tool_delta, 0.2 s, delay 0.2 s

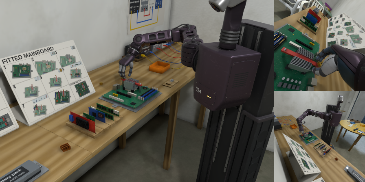R -28 564 1363, 0 100 -1, -74 0 -67, 27, tips 15 20 105, 20 58 105, 6 61 105, -9 34 55, -18 33 50. Base. Camera 651, 2 43 90, 100 -5 0

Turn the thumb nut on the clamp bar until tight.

R462505500500500500499t498500500i499500500m499497499r500500500l500500499 B500500500
